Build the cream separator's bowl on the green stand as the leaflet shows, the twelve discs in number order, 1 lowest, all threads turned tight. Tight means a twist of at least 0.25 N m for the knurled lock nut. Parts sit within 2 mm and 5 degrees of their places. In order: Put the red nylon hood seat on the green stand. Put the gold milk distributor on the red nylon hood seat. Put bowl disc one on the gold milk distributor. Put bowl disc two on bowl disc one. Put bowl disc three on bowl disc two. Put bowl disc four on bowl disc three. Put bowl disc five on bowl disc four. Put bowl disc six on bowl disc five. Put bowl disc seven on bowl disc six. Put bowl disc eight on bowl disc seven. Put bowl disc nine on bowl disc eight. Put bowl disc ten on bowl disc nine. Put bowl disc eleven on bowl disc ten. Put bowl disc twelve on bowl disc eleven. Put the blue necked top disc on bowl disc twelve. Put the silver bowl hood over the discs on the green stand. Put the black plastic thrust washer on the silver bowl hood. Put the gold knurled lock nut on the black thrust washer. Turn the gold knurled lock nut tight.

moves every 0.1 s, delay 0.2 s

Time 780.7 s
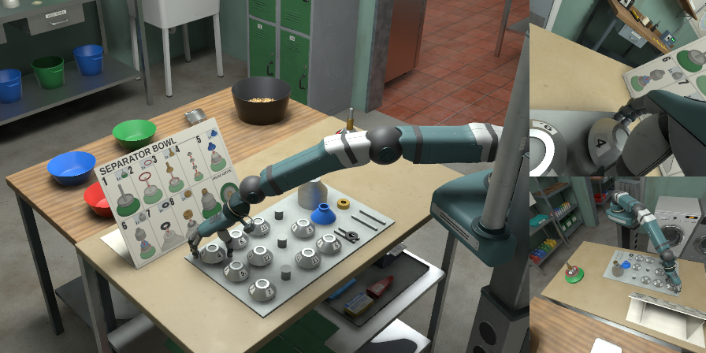C533 R462782580499600500400499502077t515501625i524593625m507593625e573696582

Rt500504500i500494500m500495500
hold
Ri500494500m500495500
Rt500499500i500495500m500495500
Rt500503500i500498500m500499500
Rt500506501i500498501m500499500
Rt500508500i500498500
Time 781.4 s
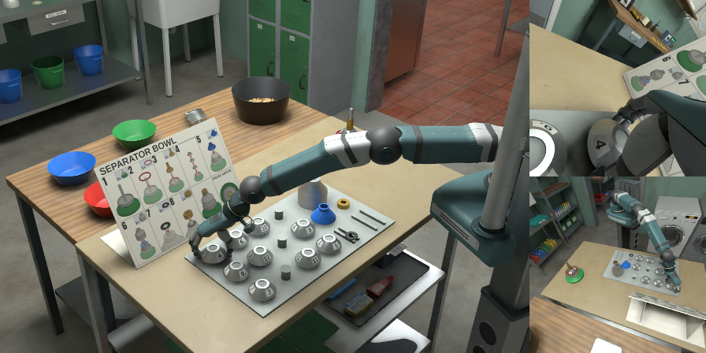C533 R462782580499600500400499502070t515502624i524587625m507587625e573696582

Rm500498500
R501495500t500505500
R501488500
R500486500t501505500
hold
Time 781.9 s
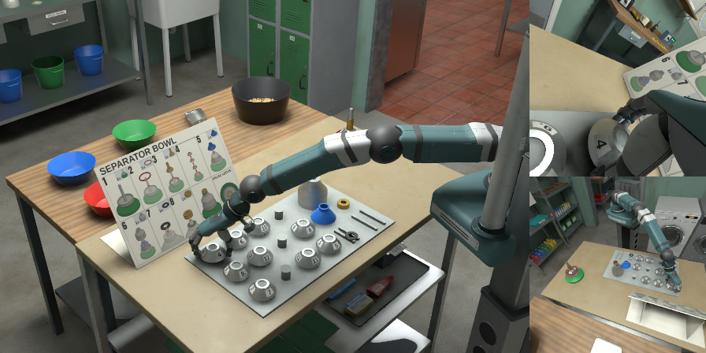C533 R462780580499600500400499502069t515504624i524587625m507588625e573693582

hold
hold
R501488501
R504476504500501500500
R513472516500503500500
